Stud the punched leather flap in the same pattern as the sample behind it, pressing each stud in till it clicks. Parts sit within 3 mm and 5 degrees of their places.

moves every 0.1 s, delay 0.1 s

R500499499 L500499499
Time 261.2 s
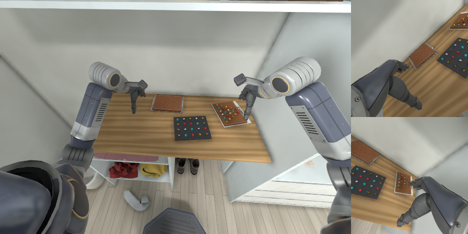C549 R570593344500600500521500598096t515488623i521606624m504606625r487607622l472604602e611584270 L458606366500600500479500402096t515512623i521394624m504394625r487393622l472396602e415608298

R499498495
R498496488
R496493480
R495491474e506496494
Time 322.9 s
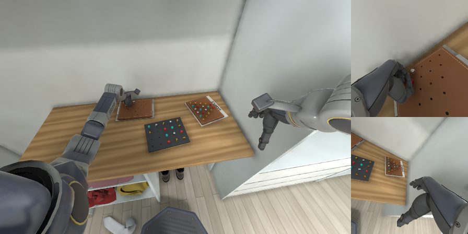C549 R562580308500600500519500598096t515488623i521606624m504606625r487607622l472604602e624557253 L428649409500600503513503401000t517459605i520449606m506457571r491460563l479461557e419605305

L498529493i507527477m500500497l501499498
Lt506472479i507528479m500500497r499500497l500499498
L498527494495499500500t506473479m500500497l500500498
Lm500500497r500499497l500500498
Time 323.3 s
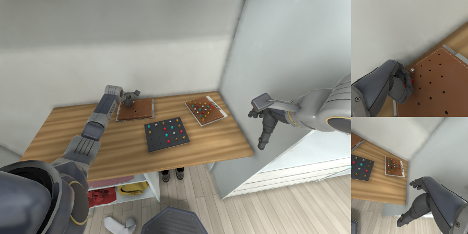C548 R562580308499600501519499598096t515488623i521606624m504606625r487607622l472604602e624557254 L427650410500600504513504401000t517457603i520447604m507456567r490460560l479460554e419605305

Lm500500497l500499498
L498526495t506474479i507528480l500500498
L499516497t504481488i504520488m500500501r500500501l500500501e499498501
L499505498t501499499i500503499m500502504
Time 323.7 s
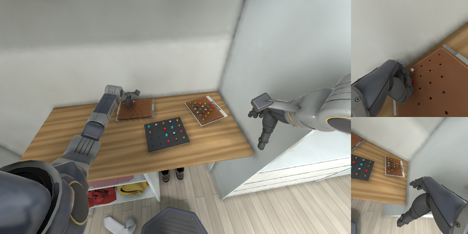C548 R562580308499600501519500598096t515488623i521606624m504606625r487607622l472604602e624557254 L427649410500600504513504401000t517458603i520447604m507456564r490459557l478459552e419605305

L500498499t500512503i498489503m500500507r500500505l500501506
L501490499t500514503i498487503r500501505l500501504
L502481497i498488503m500500504
L504476493500501500500t500505501m500500502r500500502l500500502
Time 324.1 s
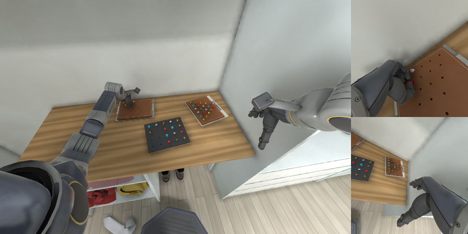C549 R562580307500600500519500598096t515488623i521606624m504606625r487607622l472604602e625556251 L428648408500600499514499401004t517467606i518439607m507457570r491460562l478460557e419603304

L509476485500503500500m500499503r500500502
L514477478500504500500
L521480470500505500500r499500502l501501501
L526483463500506500500
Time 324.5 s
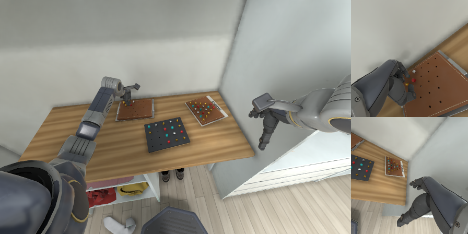C549 R562580307500600500519500598096t515488623i521606624m504606625r487607622l472604602e625556252 L432637402500600500510500400011t517472607i517434608m507456574r491460565l478460559e416604302

L529488459499507500500r500500501e496515480
L530493457499508499500e498515480
L530497457499508499500e502517479
L530501457499508500500e505518478
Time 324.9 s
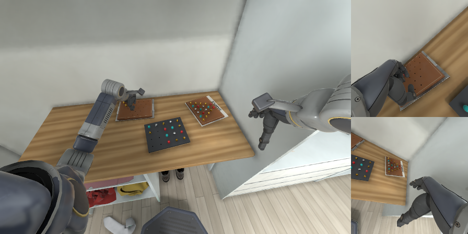C549 R562580307500600500519500598096t515488623i521606624m504606625r487607622l472604602e625557252 L444632385500600500500500400012t518472607i517434608m507456574r490460566l479461559e414612293

L530505457499508500500e508519477
L530509458499507500500e510519475
L528515461500507500500e513519473
L524519465500506500500
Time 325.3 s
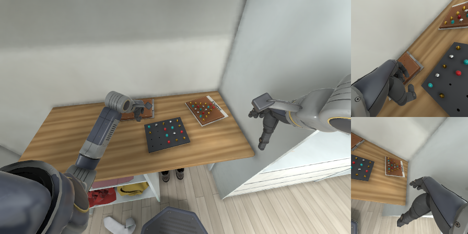C549 R562580307500600500519500598096t515488623i521606624m504606625r487607622l472604602e625557252 L457634366500600500488500401012t518472607i517434608m507456574r490460566l479461559e417620282

L518521474499505500500
L512521483
L506518490500502499500
L502513495
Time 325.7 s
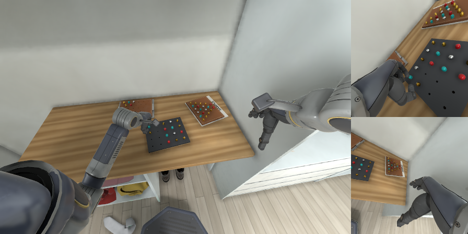C549 R562580308500600500519500598096t515488623i521606624m504606625r487607622l472604602e624557252 L465644354500600500481500402012t518472607i517434608m507456574r490460566l479461559e426629267

L500507499500500500500
hold
hold
hold
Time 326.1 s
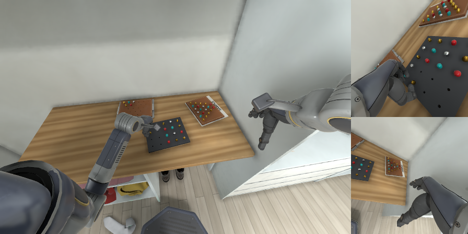C549 R562580308500600500519500598096t515488623i521606624m504606625r487607622l472604602e624557252 L466646354500600500480500402012t518472607i517434608m507456574r490460566l479461559e427629266

hold
hold
hold
L498500499
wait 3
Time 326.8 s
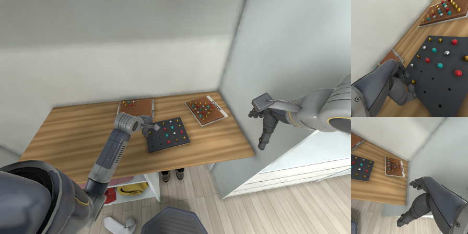C549 R562580308500600500519500598096t515488623i521606624m504606625r487607622l472604602e625557252 L465646354500600500480500402012t518472607i517434608m507456574r490460566l479461559e427629266

L500508499
L501516499t500496500i501504500
L500514499t500495500i501505500
L499508500i501505500
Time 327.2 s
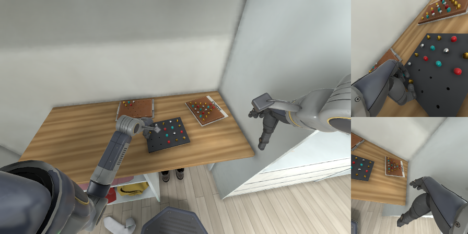C549 R562580308500600500519500598096t515488623i521606624m504606625r487607622l472604602e624557252 L465651354500600500480500402007t518469607i518437608m507456574r490460566l479461559e429631263

Li500505500
L500501499t500499500i500505500
Lt500498500i500505500
Lt500500499i500501499
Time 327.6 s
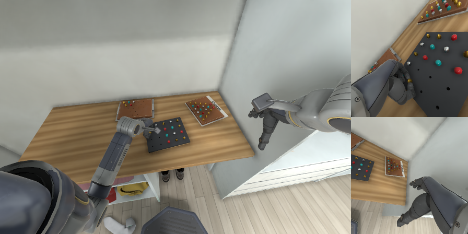C549 R562580308500600500519500598096t515488623i521606624m504606625r487607622l472604602e624557252 L465652354500600500480500402003t517467607i518442608m507456574r490460566l479461559e429631263

L499497498t501496497i501504497m500500498r500499498l500499498
L499492499t501491495i501508495m500500497r500500497l501500497
L498485501500498500500m500500497r500500497l501500497
L496481503500496500500t501490496i502510496m500500497r500500497l501500497e487492517
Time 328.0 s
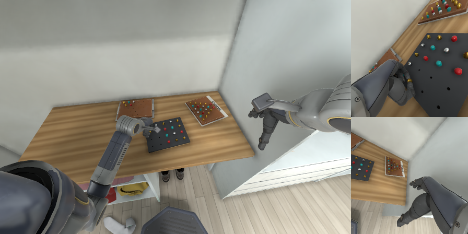C549 R562580308500600500519500598096t515488623i521606624m504606625r487607622l472604602e624557252 L465648354500600500482500402002t518466605i518442607m507456571r490460563l479461557e428630265

L492478508500493500500m500500497r500500497
L488478512500489500500i502510495m500500497r500500497l500500498
L485481515500485500500m500500497r500500497l500500498
L483485518500483500500
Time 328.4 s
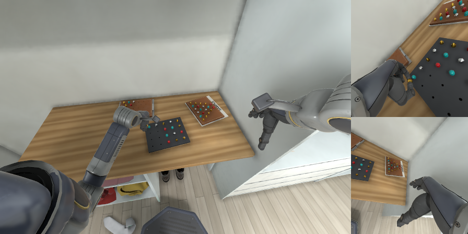C549 R562580308500600500519500598096t515488623i521606624m504606625r487607622l472604602e625557252 L460640359500600500498500400001t518466606i519443608m507456567r491460560l479461554e423626275

L483487519500483500500i502510494m500500497r499499498l500499498
L482489519500482500500
L482492518500482500500m500500497r500499498
L482494518500482501500
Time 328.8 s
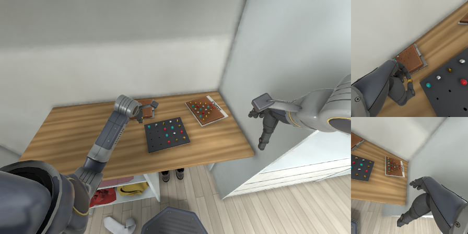C549 R562580307500600500519500598096t515488623i521606624m504606625r487607622l472604602e625557252 L454635367501600499522499402001t518466606i520443608m507456565r490459558l479460552e422622282

L482495518501482501500m500499498r500499499l500499499
L483495519501483500500e499487519
L483497519500483500500e499486520
L482498519500482500500r499498499l500499500
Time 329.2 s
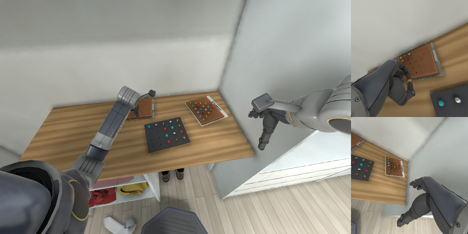C549 R562580307500600500519500598096t515488623i521606624m504606625r487607622l472604602e625557252 L445633377500600500551500414002t518466606i520443608m507455562r490459557l478459551e422616293

L482499518500482500500
L482500518500483501500
L482501518501483501500
L482503519501482500500
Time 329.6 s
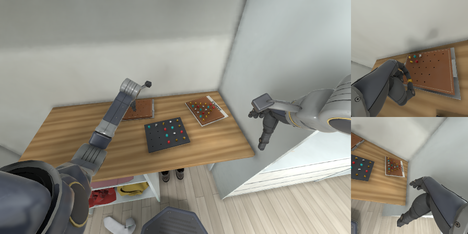C549 R562580307500600500519500598096t515488623i521606624m504606625r487607622l472604602e625557252 L437634386500600500572500431002t518466606i520443608m507455562r489457556l478458551e424611301

L483505519500482500500
L483507518500483500500
L483510517501483500500
L484512516501484501500
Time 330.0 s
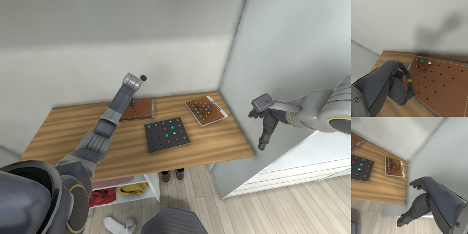C549 R562580307500600500519500598096t515488623i521606624m504606625r487607622l472604602e625557252 L430637395500600500588499453002t518466606i520443608m507455562r489457556l478458551e429604309

L487515513500487500500
L490517510500490500500
L494516505501494500500
L497512501
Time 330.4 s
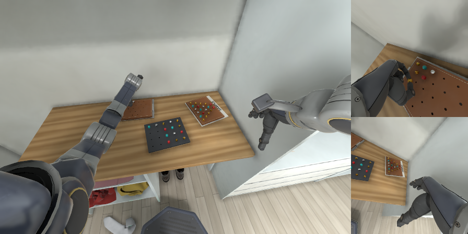C549 R562580307500600500519500598096t515488623i521606624m504606625r487607622l472604602e625557251 L425645400501600500595499468002t518466606i520443608m507455562r489457556l478458551e433599313

L498506499500499501500
hold
hold
hold
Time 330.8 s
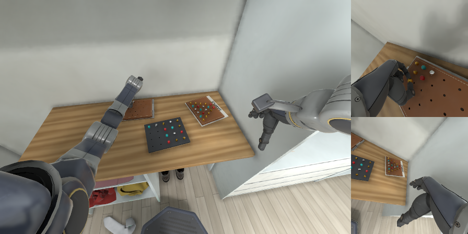C549 R562580307500600500519500598096t515488623i521606624m504606625r487607622l472604602e625557252 L425646400500600500595500469002t518466606i520443608m507455562r489457556l478458551e434599314

Lt503490495
hold
hold
hold
hold
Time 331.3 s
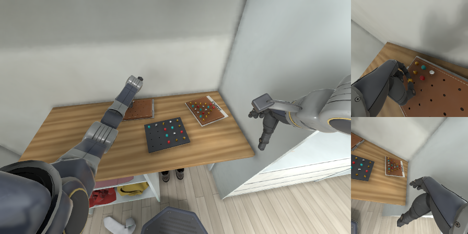C549 R562580307500600500519500598096t515488623i521606624m504606625r487607622l472604602e625557252 L425646400500600500595500468002t519466606i520443608m507455562r489457556l478458551e434599314

L501499499
hold
hold
hold
L499503499
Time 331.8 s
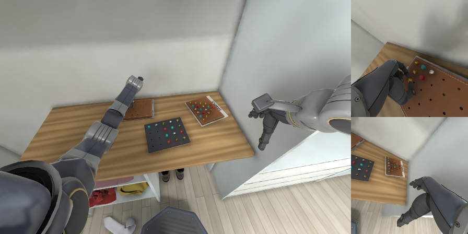C549 R562580307500600500519500598096t515488623i521606624m504606625r487607622l472604602e625557252 L425646400500600500595500468002t519466606i520443608m507455562r489457556l478458551e434599314

L499507498
L500508498
L500506499
L500504499
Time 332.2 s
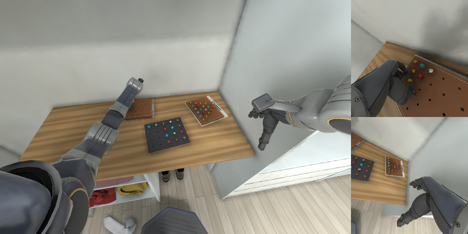C549 R562580307500600500519500598096t515488623i521606624m504606625r487607622l472604602e625557252 L425650400500600500595500468002t519466606i520443608m507455562r489457556l478458551e434600313

L500504498
hold
L500504498500500499500
hold
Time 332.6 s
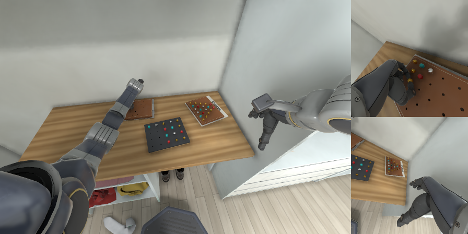C549 R562580307500600500519500598096t515488623i521606624m504606625r487607622l472604602e624557252 L425650400500600500595500468002t519466606i520443607m507455562r489457556l478458551e434600314

Lt501490496
L500503498
L500499498
L500495498
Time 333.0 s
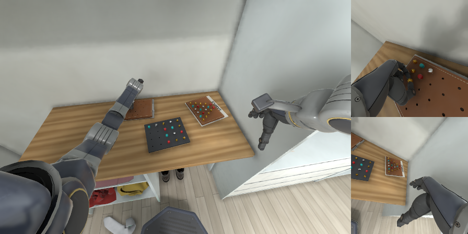C549 R562580307500600500519500598096t515488623i521606624m504606625r487607622l472604602e624557252 L425650400500600500595500468002t519466606i520443608m507455562r489457556l478458551e434600314

L500493499
L500492499
L500494498
L499497499
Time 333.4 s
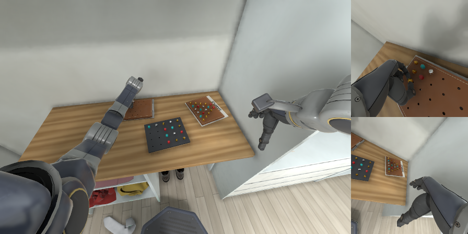C549 R562580307500600500519500598096t515488623i521606624m504606625r487607622l472604602e625557252 L425647400500600500595500468002t519466606i520443608m507455562r489457556l478458551e434600313

hold
hold
hold
hold
L499499497
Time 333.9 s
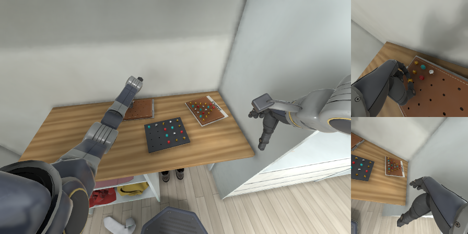C549 R562580307500600500519500598096t515488623i521606624m504606625r487607622l472604602e625557252 L425647400500600500595500468002t519466606i520443608m507455562r489457556l478458551e434600313

L499500496
L499503497
L499505498
L500506498
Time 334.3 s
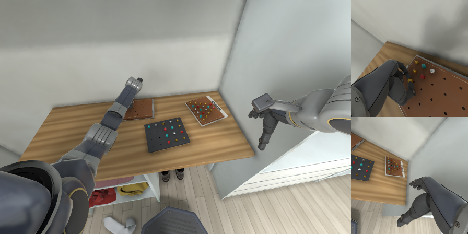C549 R562580307500600500519500598096t515488623i521606624m504606625r487607622l472604602e625557252 L425648399500600500595500468002t519466606i520443608m507455562r489457556l478458551e434601313

L500505499i501511493
L500504499
L500504499
L500503498
